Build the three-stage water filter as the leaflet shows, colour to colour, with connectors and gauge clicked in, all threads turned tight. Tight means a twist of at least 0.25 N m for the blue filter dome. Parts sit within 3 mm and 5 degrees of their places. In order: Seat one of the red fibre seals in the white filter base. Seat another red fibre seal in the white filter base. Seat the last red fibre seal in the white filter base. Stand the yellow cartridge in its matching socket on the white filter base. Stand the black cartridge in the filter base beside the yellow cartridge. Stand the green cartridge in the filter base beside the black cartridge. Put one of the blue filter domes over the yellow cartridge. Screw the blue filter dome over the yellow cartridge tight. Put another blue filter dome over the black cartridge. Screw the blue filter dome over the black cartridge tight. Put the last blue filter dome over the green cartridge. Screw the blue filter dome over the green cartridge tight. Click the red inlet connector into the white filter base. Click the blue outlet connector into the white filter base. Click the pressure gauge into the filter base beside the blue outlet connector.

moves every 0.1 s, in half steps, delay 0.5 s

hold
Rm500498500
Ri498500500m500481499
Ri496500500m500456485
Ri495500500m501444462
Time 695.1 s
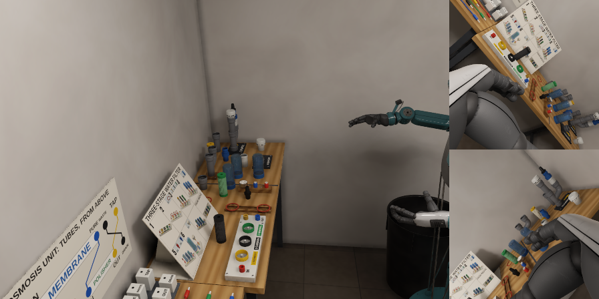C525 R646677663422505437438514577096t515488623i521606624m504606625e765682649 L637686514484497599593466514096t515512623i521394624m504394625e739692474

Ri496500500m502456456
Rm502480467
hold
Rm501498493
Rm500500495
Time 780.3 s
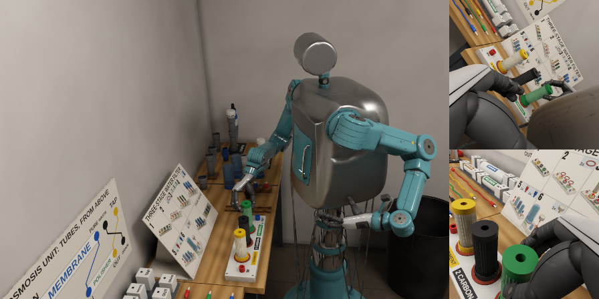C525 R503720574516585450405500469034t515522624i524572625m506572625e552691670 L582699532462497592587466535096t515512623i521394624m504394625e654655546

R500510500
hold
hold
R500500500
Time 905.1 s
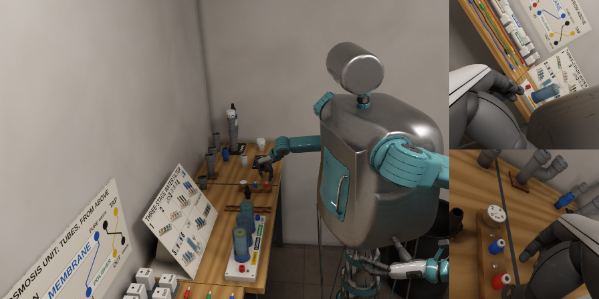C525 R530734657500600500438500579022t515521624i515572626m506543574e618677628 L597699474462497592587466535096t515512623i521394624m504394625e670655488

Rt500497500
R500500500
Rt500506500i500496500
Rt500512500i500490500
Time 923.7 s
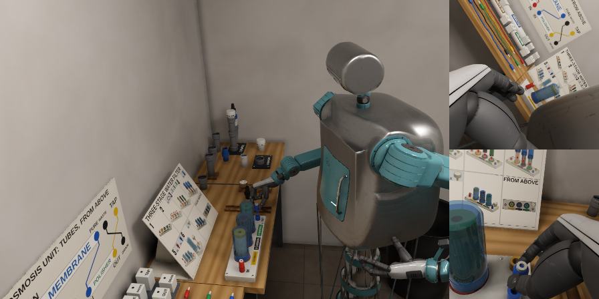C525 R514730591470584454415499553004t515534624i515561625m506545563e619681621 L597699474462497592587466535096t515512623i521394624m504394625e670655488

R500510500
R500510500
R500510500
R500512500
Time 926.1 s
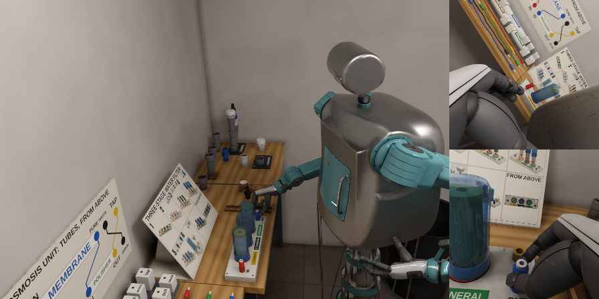C525 R514738590464583458415490552003t518535623i515561625m506545563e621684614 L598699474462497592587466535096t515512623i521394624m504394625e670655488

R509502511
R509498513
R509494513
R509494513
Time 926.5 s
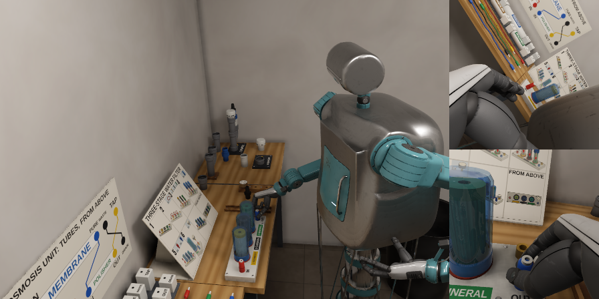C525 R513741588465583457415491552000t521544621i516555623m506545563e620685613 L597699474462497592587466535096t515512623i521394624m504394625e670655488

hold
hold
R501500502500500500500
hold
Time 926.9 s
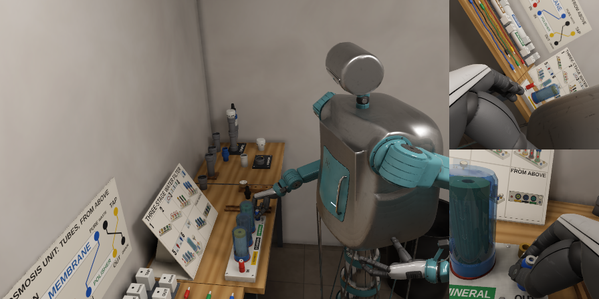C525 R514741588466584457415492552000t520544621i517555623m506545563e620685613 L597699474462497592587466535096t515512623i521394624m504394625e670655488

Rt499519491i504479490
R505498505
R500500500500500500500
Rt499519491i504477489
Rt499519490i504478488
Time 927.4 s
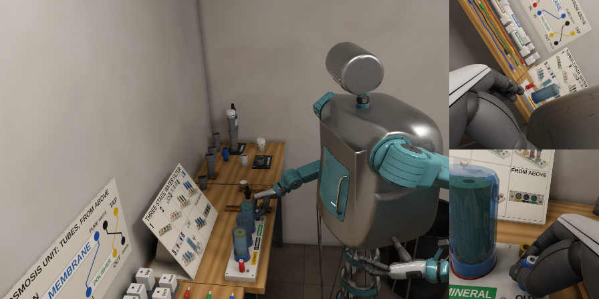C525 R513741587466584457415492552000t520546620i517553622m506545563e619686613 L597699474462497592587466535096t515512623i521394624m504394625e670655488

hold
hold
Rt500508495i502490496
Rt500497499i499503501
Rt500496499i499504501
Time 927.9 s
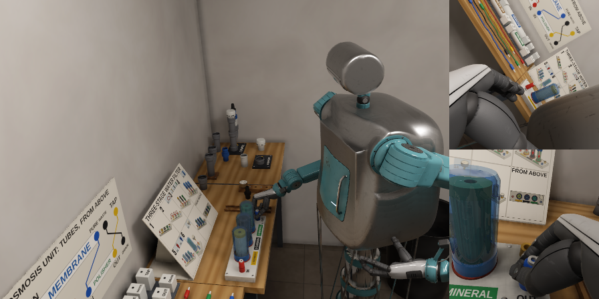C525 R513741587466584457415492552000t520545621i517554623m506545563e619686613 L597699474462497592587466535096t515512623i521394624m504394625e670655488

Rt500495499i499505501
Rt500496500i500505501
Ri500505501
Rt498488503i499511501m500498503
Rt496485503i498513501m500498505
Rt496485503m500499507
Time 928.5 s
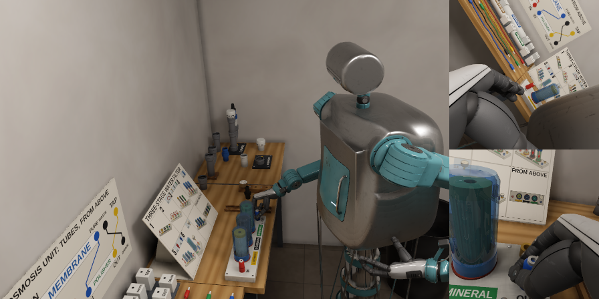C525 R513741587466584457415492552000t520542620i517557624m506545563e619686613 L597699474462497592587466535096t515512623i521394624m504394625e670655488

Rt497491502m500500506
Ri500501500m500500506
Rt499498501m500500506
R503490505m500501507
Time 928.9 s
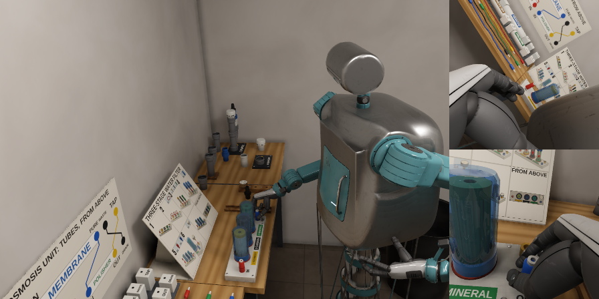C525 R513741587466584457415492552008t519532622i516567625m506543565e619686613 L597699474462497592587466535096t515512623i521394624m504394625e670655488

R510470517501502498500i500499500m500501508
R515454523t499500500m499502505
R516446519m500501500
R511462507m500500498
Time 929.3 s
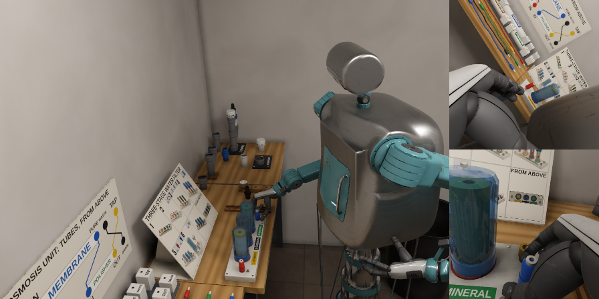C525 R514741588466584457415492552020t516523624i515572626m507542569e620686613 L598699474462497592587466535096t515512623i521394624m504394625e670655488

R504492493
R501510490
R500508494
hold
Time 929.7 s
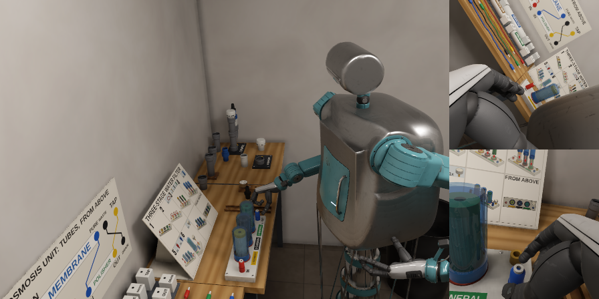C525 R516732591466584458415492553020t515522624i515572626m506544577e623681617 L597699474462497592587466535096t515512623i521394624m504394625e670655488

hold
hold
Rt500497501i500505501m500500504
Rt500486502i500516502m499503520
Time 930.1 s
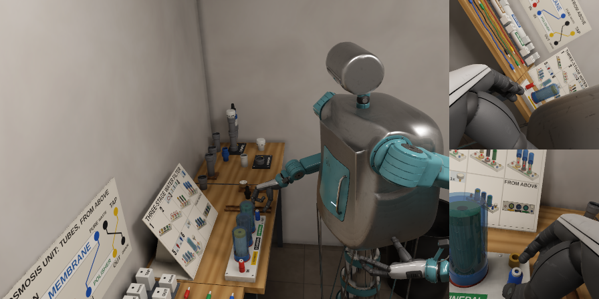C525 R517732590466584458415492553020t515522624i515572626m506543575e623681616 L597699474462497592587466535096t515512623i521394624m504394625e670655488

Rt500474501i503526501m498523542
Rt500470498i506526498m497549546
Rt500477497i506520496m500559530
Ri506510497m502538510
Rm503522500
hold
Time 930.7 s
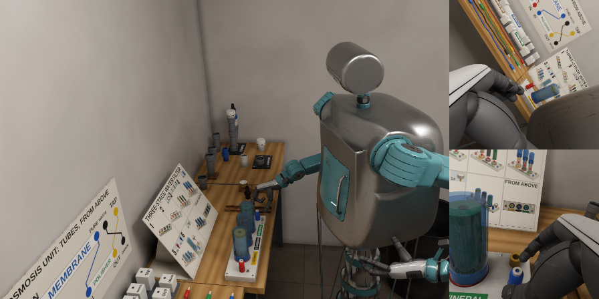C525 R517732590466584458415492553032t515515626i515582628m506543586e623681616 L597699474462497592587466535096t515512623i521394624m504394625e670655488

Ri501501500
R499496504502498501500t500503501i501492502m500495500
R494480523505490497500t500508502i500486502m500488500
R490462545510482494500t500511501i500484501m500488500
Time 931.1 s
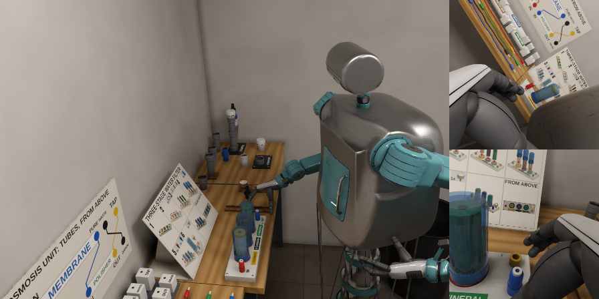C525 R517732590466584458415492553096t515488623i522605624m505599626e623681616 L597699474462497592587466535096t515512623i521394624m504394625e670655488

R483444568512474493500t500512501i500489500m500488500
R482436582515468492500t500510500i500490500m500488500
R479438592517464490500t500510500i500496500m500495500
R478450594519462491500t500509500i500496500m500495500
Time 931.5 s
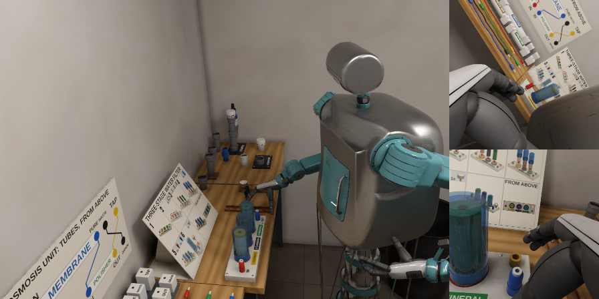C525 R517731591467584458415492552096t515489623i524602625m507603625e622680620 L597699474462497592587466535096t515512623i521394624m504394625e670655488

R477466583519464493500t500503500e427368569
R480482571518466495500t501512500i500492500m500491499e454422533
R483490570518468497500t500502500i500499500m500498500e474468512
R483498576519466497500t500509499i500496499m500495499e482488505
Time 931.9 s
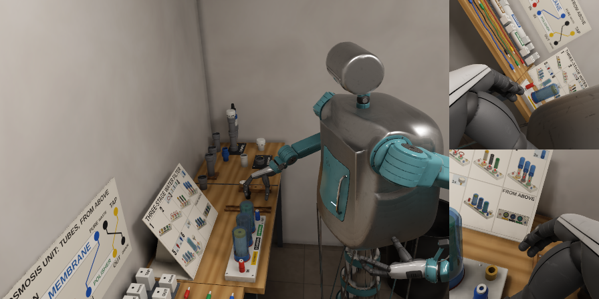C525 R514720606480590461406492532069t515503625i524586626m507587625e610657648 L597699474462497592587466535096t515512623i521394624m504394625e670655488

R481508584521464498500t499497500i500503500m500503501e474502503
R480520590521462498500t500497500m500502500e473524499
R480534594522462502500e475550491
R483548593520462503500e466560487
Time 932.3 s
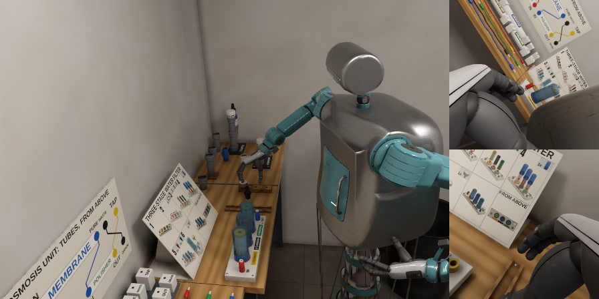C525 R510714624493595471400495506054t516512625i524581626m506581625e599638658 L597699474462497592587466535096t515512623i521394624m504394625e670655488

R484560587520462503500e452556485
R486558575520468503500e448546486
R489544555515476504500e458534486
R493526533510486503500e474522491
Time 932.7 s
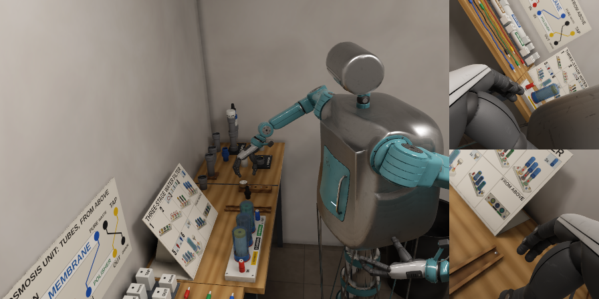C525 R507716640500598483401497483054t515513625i524582625m507582625e595639658 L597699474462497592587466535096t515512623i521394624m504394625e670655488

hold
R499502504
hold
hold
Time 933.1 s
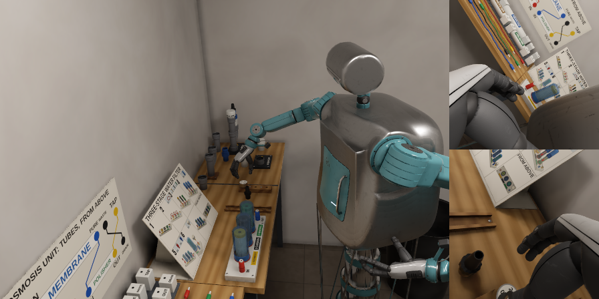C525 R503727658501600496409499458057t515511625i524583626m507583625e586651655 L597699474462497592587466535096t515512623i521394624m504394625e670655488

R500516500m500499500
R499532502t500508499i500496499m500496499
R500542500t500502500i500498500m500498500
R500542500t500506500i500497500m500497500
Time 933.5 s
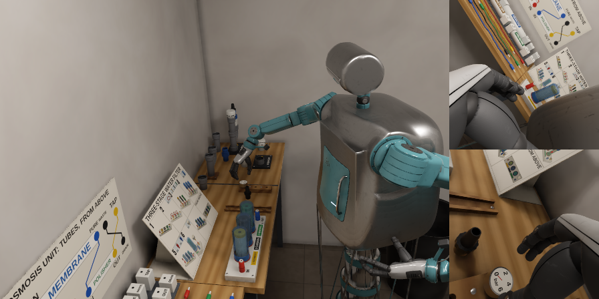C525 R502730663500600500412500452057t515511625i524583626m507583625e583654654 L597699474462497592587466535096t515512623i521394624m504394625e670655488

R500536500t501517498i499491500m500491499
R500524500t500503500i500498500m500499500
R500512500t500497500m500500501
Rt499490500
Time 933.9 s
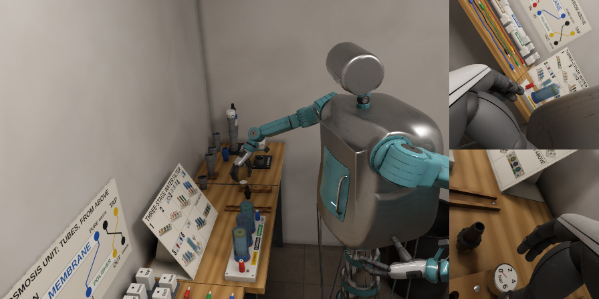C525 R502736663500600500412500452050t515515624i524580625m507580625e581658651 L597699474462497592587466535096t515512623i521394624m504394625e670655488

hold
Rt500498500
Rt500504500i500497500m500496499
Rt500510500i500492500m500491499
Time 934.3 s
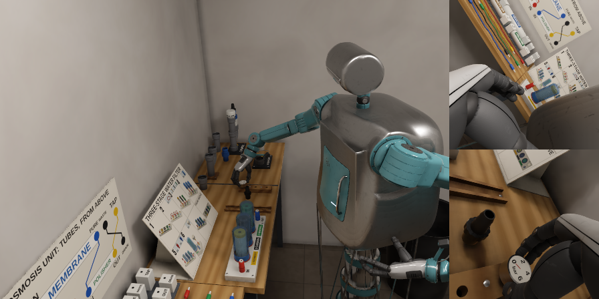C525 R502741663500600500412500452042t516520624i523577625m507577625e579662649 L597699474462497592587466535096t515512623i521394624m504394625e670655488

Rt500512500i500488500m500488500
Rt500501500i500498500m500499500
Rt501508499i500497499m500498499
R500502500t502521494i499492497m499493496
Rt503532490i498485496m499486495
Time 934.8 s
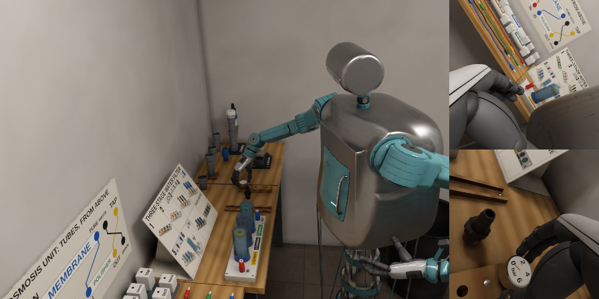C525 R502741663500600500412500453046t515516624i524577625m507577625e579662649 L597699474462497592587466535096t515512623i521394624m504394625e670655488

hold
R500496500t503530490i498483496m500485495
R500476500
R498454499
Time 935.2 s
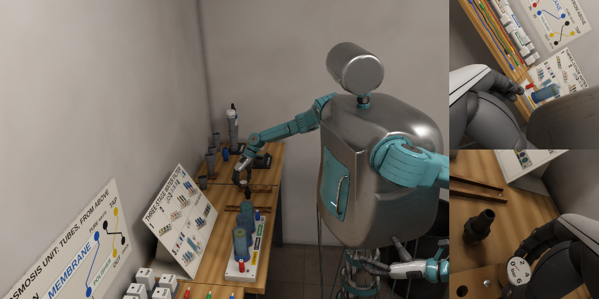C525 R502741663500600500412500453036t515521624i524572626m507572625e579662649 L597699474462497592587466535096t515512623i521394624m504394625e670655488

R492436492
R485428477
R473430455e501438525
R462434436e488438522
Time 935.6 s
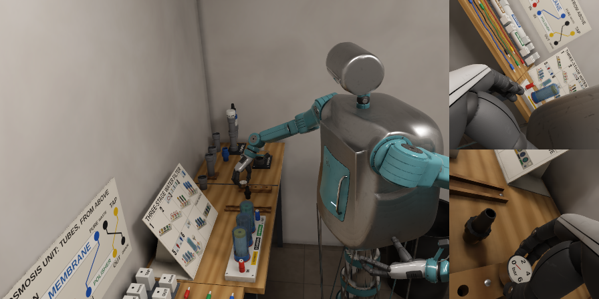C525 R502741663500600500412500453031t515524624i524571625m506570624e580661650 L597699474462497592587466535096t515512623i521394624m504394625e670655488

R457436424
R460442419
R467454408
R476468400
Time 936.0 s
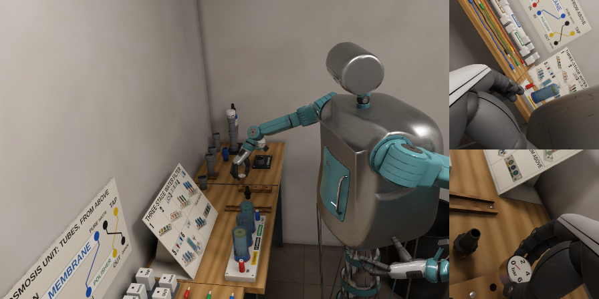C525 R500728660500600500412500453031t515524624i524571625m506570624e582650655 L597699474462497592587466535096t515512623i521394624m504394625e670655488

R487482395e463462500
R498496394e483510495
R509512392
R518524395
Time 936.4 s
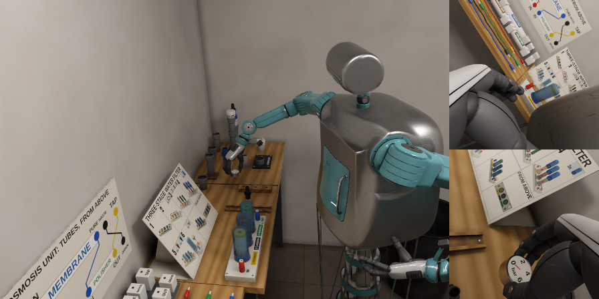C525 R493716646500600501412500453031t515524624i524571625m506570624e579641657 L597699474462497592587466535096t515512623i521394624m504394625e670655488

R529538402
R536546413
R538548423
R536546435
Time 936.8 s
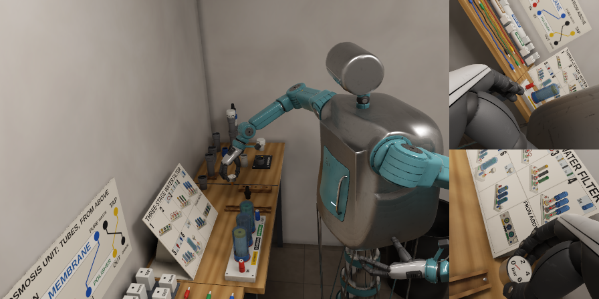C525 R490712621500600501412500452031t515524624i524571625m506570624e573639657 L597699474462497592587466535096t515512623i521394624m504394625e670655488

R525542455
R515534477
R506520493
hold
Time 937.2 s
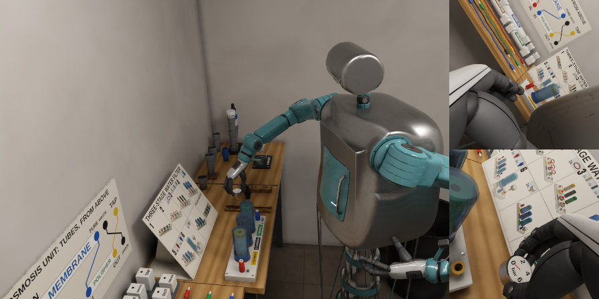C525 R497720601500600500412500453031t515524624i524571625m506570624e576656652 L597699474462497592587466535096t515512623i521394624m504394625e670655488

R500500500
hold
R500500500
R499504502
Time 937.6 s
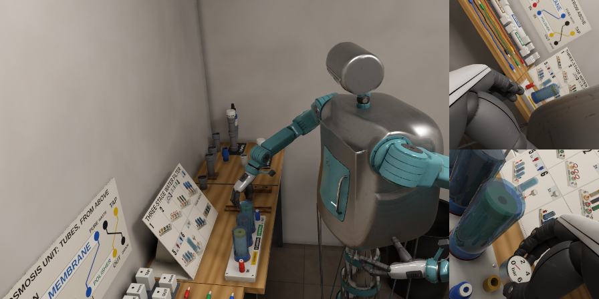C525 R501728593500600500412500453031t515524624i524571625m506570624e578664648 L597699474462497592587466535096t515512623i521394624m504394625e670655488

R501508502
R501510502
R502512501
R500512500
R500510500
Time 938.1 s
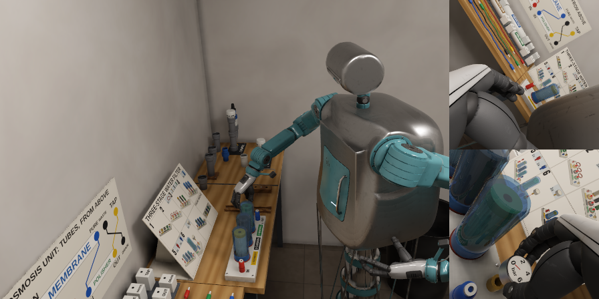C525 R501729593500600500412500453031t515524624i524571625m506570624e578664648 L597699474462497592587466535096t515512623i521394624m504394625e670655488

R500510500
R500510500
R500510500
R500510500m499487496
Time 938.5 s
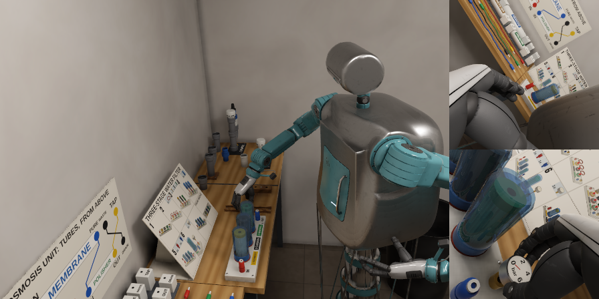C525 R502731593500600500412500453031t515524624i524571625m506570624e578664648 L597699474462497592587466535096t515512623i521394624m504394625e670655488

R500510500
R500510500
hold
hold
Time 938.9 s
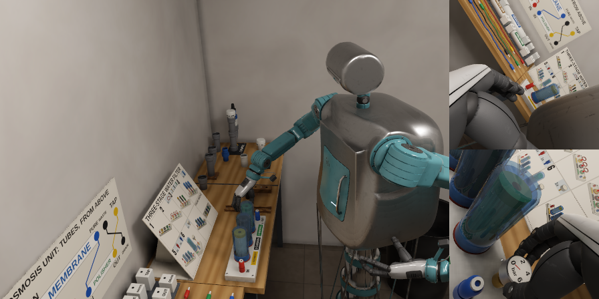C525 R502734593500600500412500453031t515524624i524571625m506570624e579666647 L597699474462497592587466535096t515512623i521394624m504394625e670655488

R500502500
hold
hold
R500508500
